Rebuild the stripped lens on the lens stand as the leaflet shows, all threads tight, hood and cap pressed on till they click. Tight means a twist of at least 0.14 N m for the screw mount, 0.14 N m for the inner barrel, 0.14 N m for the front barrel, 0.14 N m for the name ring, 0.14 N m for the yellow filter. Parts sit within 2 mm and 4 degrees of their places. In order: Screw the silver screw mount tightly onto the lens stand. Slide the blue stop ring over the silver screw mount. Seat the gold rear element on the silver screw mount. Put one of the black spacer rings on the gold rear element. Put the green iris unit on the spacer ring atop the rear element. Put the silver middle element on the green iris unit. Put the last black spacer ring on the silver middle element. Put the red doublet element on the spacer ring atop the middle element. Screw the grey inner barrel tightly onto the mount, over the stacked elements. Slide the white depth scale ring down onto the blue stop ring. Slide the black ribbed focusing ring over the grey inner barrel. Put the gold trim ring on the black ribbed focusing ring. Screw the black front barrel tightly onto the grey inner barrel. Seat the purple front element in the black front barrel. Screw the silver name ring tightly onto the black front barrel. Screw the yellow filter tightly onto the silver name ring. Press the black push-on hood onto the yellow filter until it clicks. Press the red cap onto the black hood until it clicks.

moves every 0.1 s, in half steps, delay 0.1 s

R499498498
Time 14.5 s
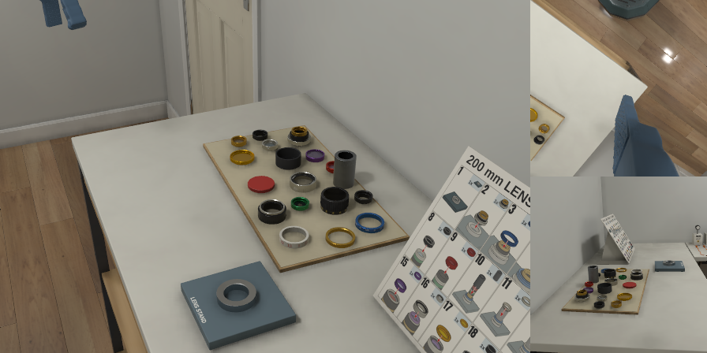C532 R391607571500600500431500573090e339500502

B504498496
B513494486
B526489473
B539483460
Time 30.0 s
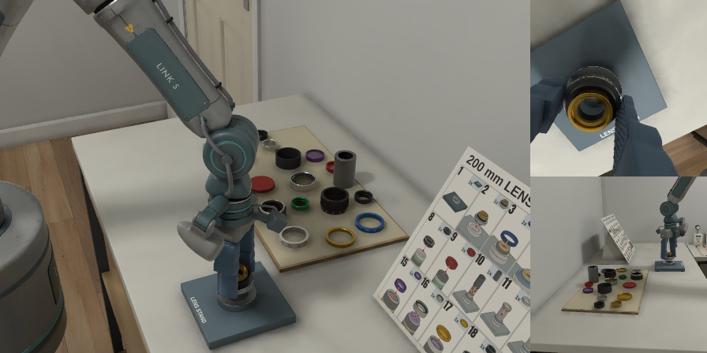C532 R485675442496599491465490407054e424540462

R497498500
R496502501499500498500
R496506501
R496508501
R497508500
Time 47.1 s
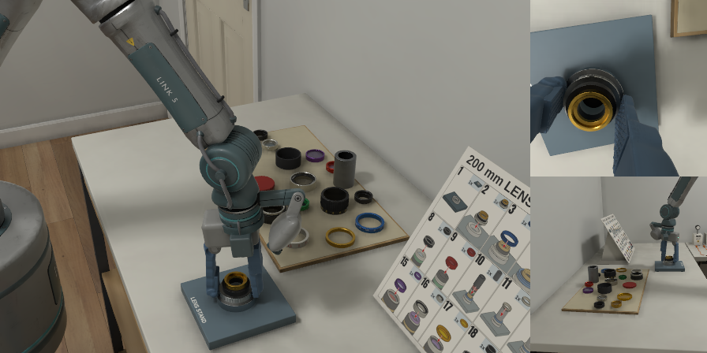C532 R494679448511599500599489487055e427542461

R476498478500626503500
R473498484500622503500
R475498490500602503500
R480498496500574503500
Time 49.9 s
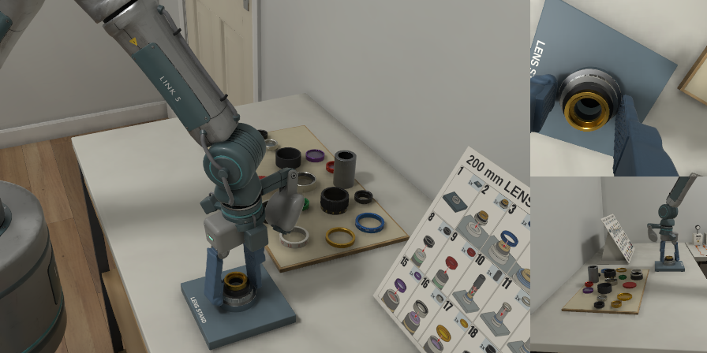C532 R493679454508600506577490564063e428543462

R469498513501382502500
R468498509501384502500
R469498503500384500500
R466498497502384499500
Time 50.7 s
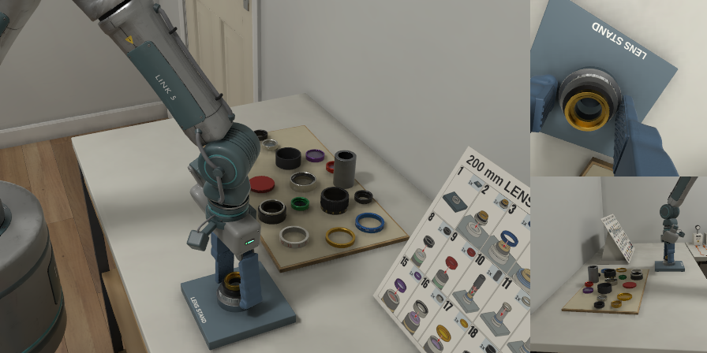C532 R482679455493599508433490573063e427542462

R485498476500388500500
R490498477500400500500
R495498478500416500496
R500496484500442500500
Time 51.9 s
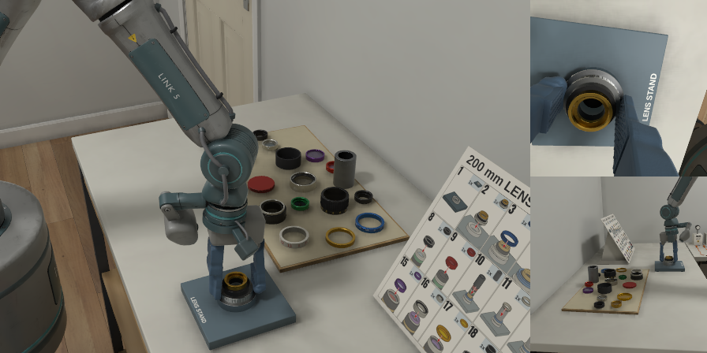C532 R480679447490599497403490477054e427542461

R498498523500582500500
R502498527500604500500
R508498528500616500500
R514498525501620502500
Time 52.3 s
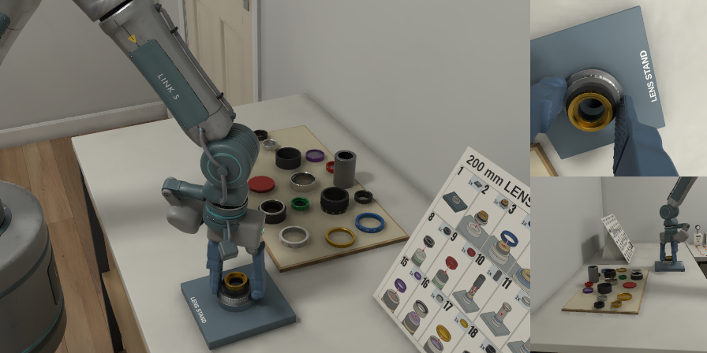C532 R480679451490600502404490527054e427542462

R518498521502620499500
R523498517502620499500
R525498510502618499500
R526498506500618500500
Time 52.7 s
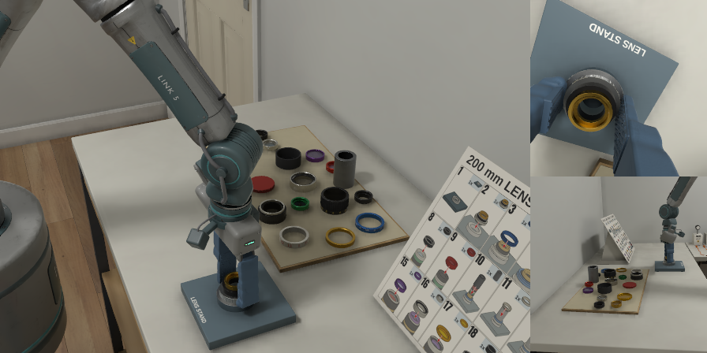C532 R484679455495599509456490589054e427542462

R527498501500618500500
R526498493499620498500
R524498488499620498500
R520498483499620498500
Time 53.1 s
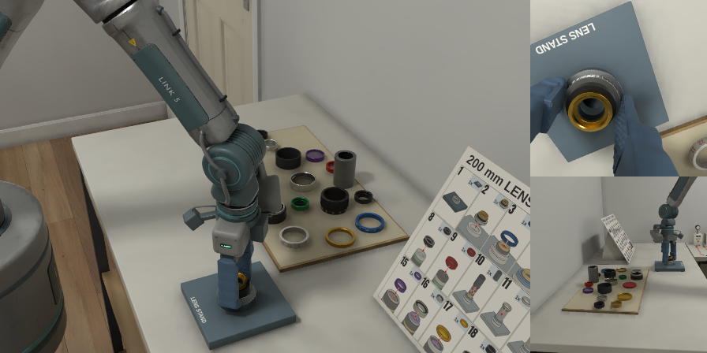C532 R490679455502599510536490593054e428543461

R516498479497618500500
R510498475497618500500
R505498472497620500500
R499500472498620501500
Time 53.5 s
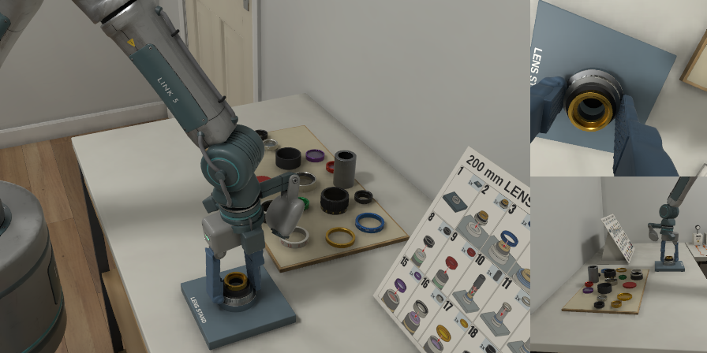C532 R494679451510599505593489536054e427542461

R492498472498620501500
R488498474497616503500
R486498480497596503500
R485500486500572503500
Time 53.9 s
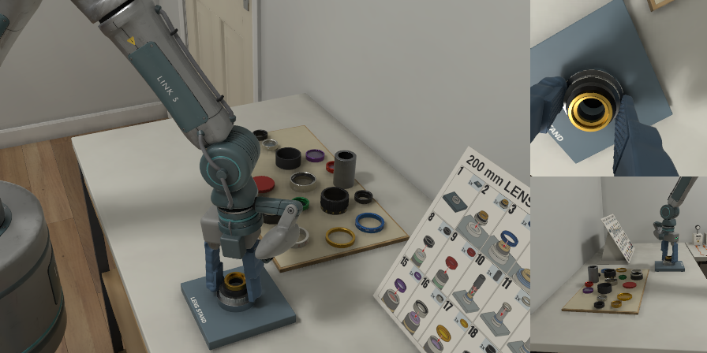C532 R494679446510599496589489456054e427542461

R487498490500554503500
R489498494500544503500
R489498496500532503500
R492498497501524502500
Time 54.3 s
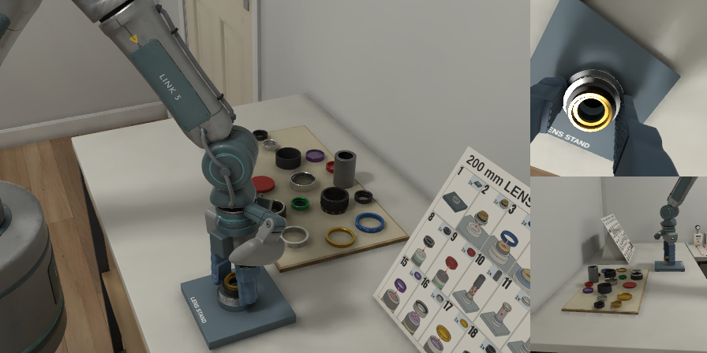C532 R492679443507599492563489423054e427542461

hold
hold
R496498501
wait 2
R497498500501502502510
hold
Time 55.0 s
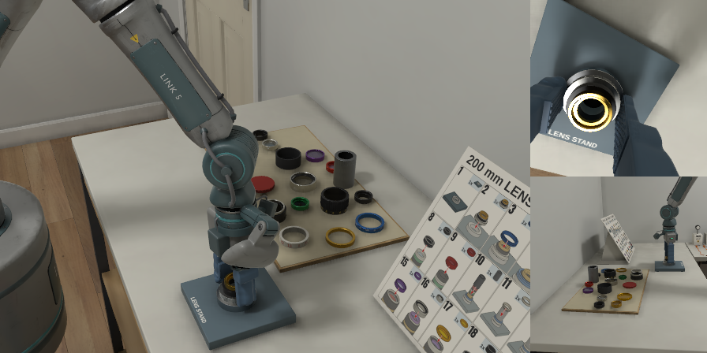C532 R491679443506599491555489417054e427542461

R497496500
hold
hold
R498494501
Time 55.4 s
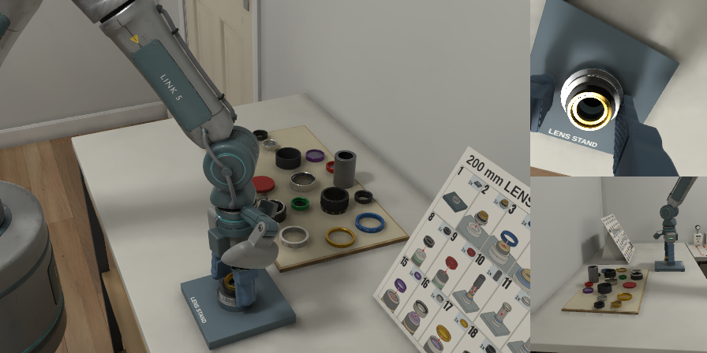C532 R491679443506599492554490417065e427542461

R498482501
R500464500499498498500
R501442502499486498500
R504426507500474500500
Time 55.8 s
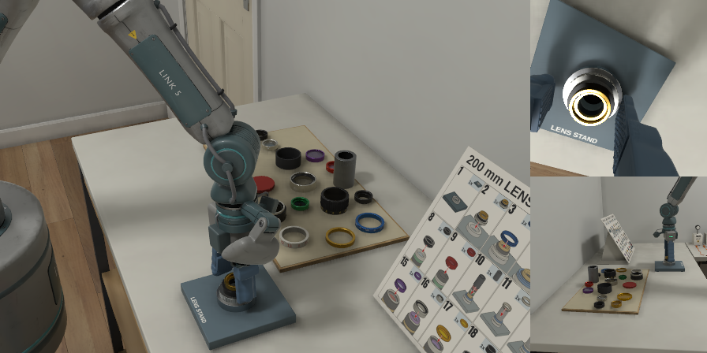C532 R491676443506599491555490417065e425541461

R521416527502458499500
R542414549500444500500
R566430570500432500500
R580454587501424502500
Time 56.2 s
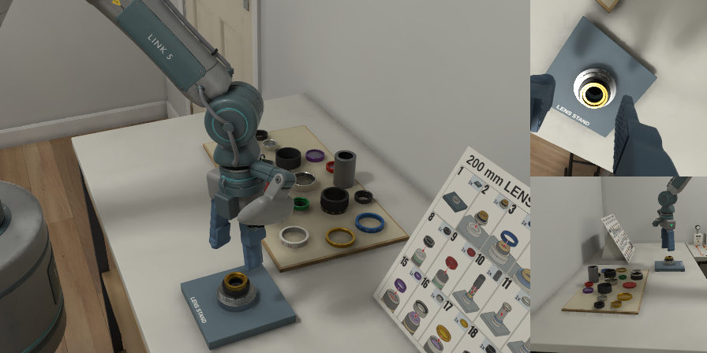C532 R495661447508599493575489434065e418535465

R588480596501420502500
R587496599502418499500
R587508599502418499500
R585516599502420499500
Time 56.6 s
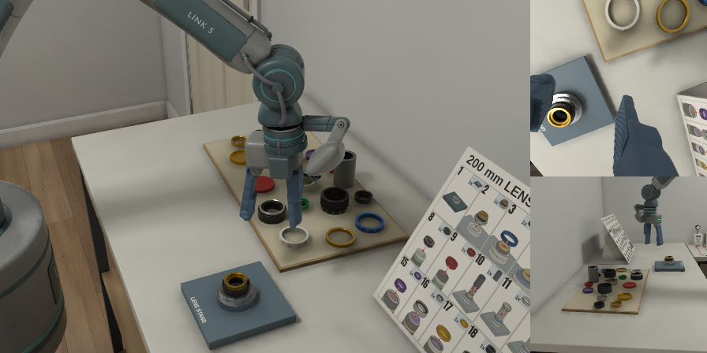C532 R512655466509600498598490483065e426540471

R587524599503420497500
R586532597503420497500
R584538594503420497500
R581546591502420499500
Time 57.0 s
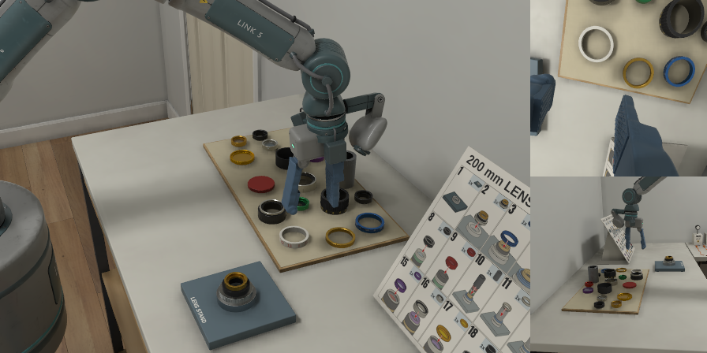C532 R530659486509600504592491538065e439552478

R577552587502420499500
R569556580503420497500
R556556565503426497500
R543554550503434497500
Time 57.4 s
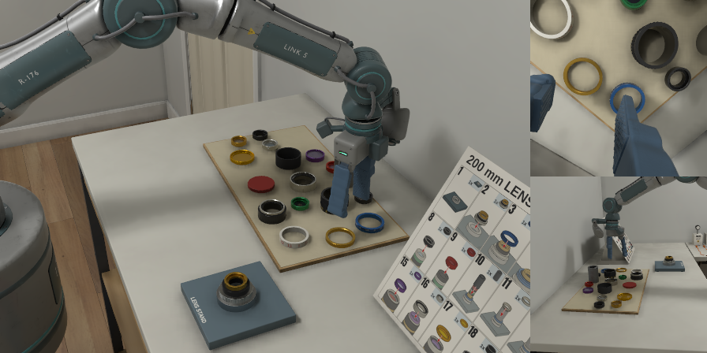C532 R545670503505600508558491581065e453573486

R526548530502450499500
R513540518502464499500
R504520507500480497500
hold
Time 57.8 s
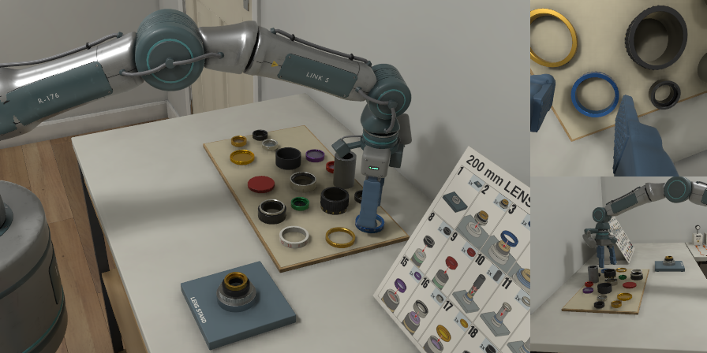C532 R552680511501600510524490597065e460590489

hold
hold
hold
R497500503
R495504504
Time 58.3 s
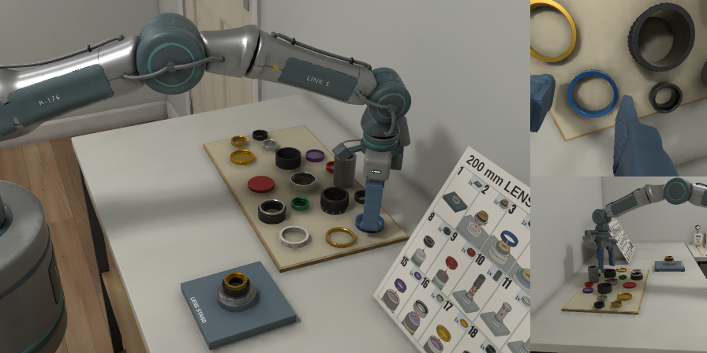C532 R552681511502600510520490597065e460591490

R495508507
R495510504
R496508501
R497508500
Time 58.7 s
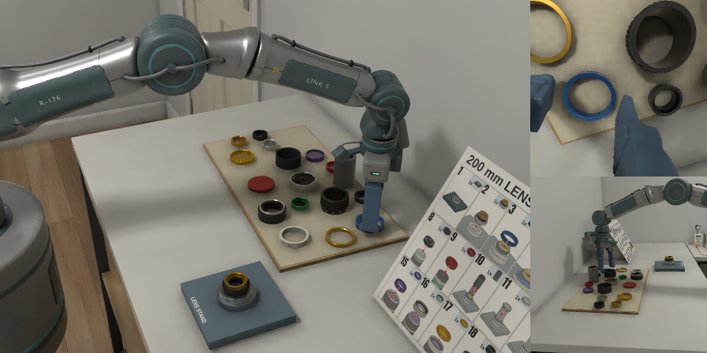C532 R552682512502600510520490597065e461592490

R497508500
R496510501
R496508501
hold
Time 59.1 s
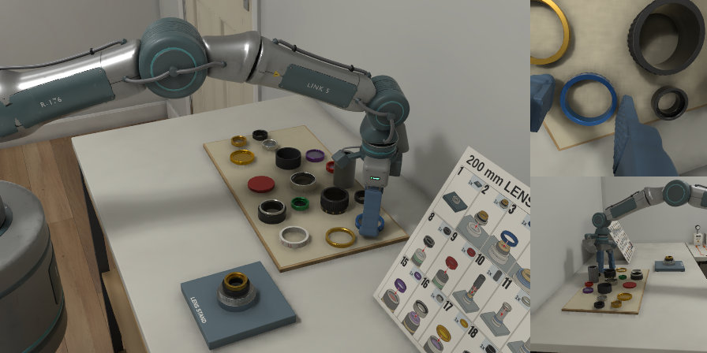C532 R552685512502600510520490597065e461593490

hold
R497496500502500499477
hold
hold
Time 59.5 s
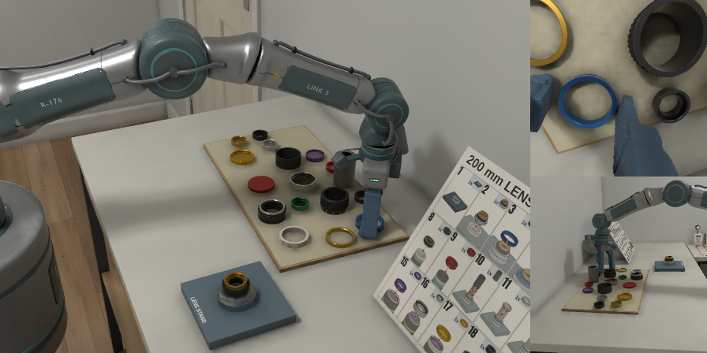C532 R552686512502599510520490597065e461593490

hold
R497498500
hold
hold
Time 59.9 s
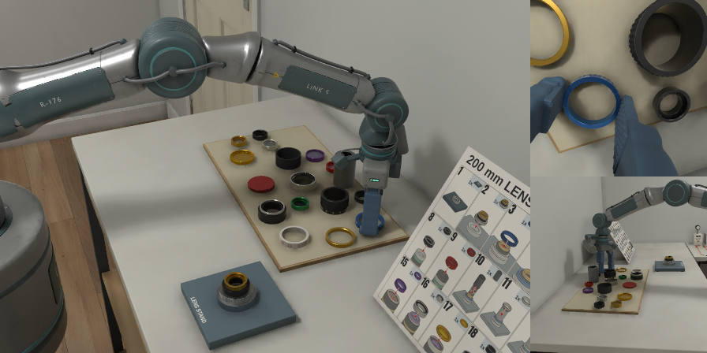C532 R552685512502599510520490597054e461593490

hold
hold
hold
R496498501
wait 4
R496484501
R494466500
